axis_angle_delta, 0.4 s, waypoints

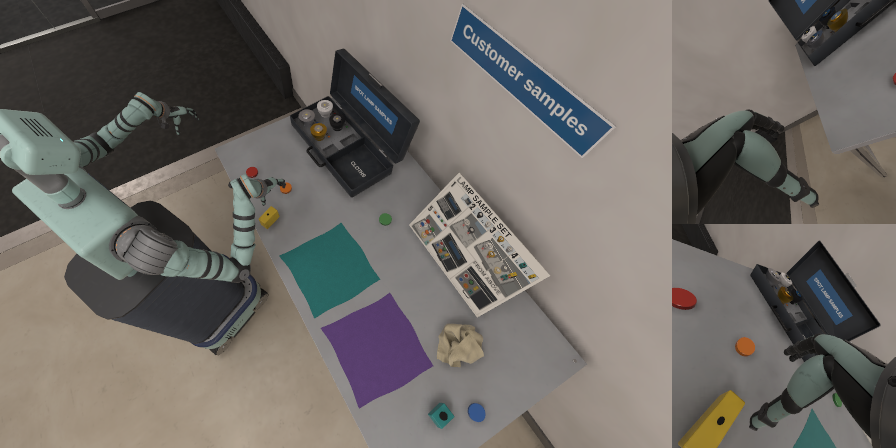R 451 -249 151, 0 0 -100, 100 -2 0, 81, tips 13 -10 103, 18 89 104, 3 90 105. L 481 236 180, 0 1 -100, -100 0 0, 81, tips 13 11 103, 18 -89 104, 3 -89 105. Base. Camera 91 -833 1207, 34 27 -90, 60 -80 -2

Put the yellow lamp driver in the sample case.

right position: -4.8 0.7 -5.0; rotation: 0.34 0.53 -0.77 0.4; thumb: 0.0 0.0 0.0; index: 0.0 0.0 0.0; middle: 0.0 0.0 0.0
left position: 0.0 0.0 0.0; thumb: 0.0 -0.1 0.1; index: 0.0 0.1 0.0; middle: 0.0 0.0 0.0
base: 0.0 0.0 0.0
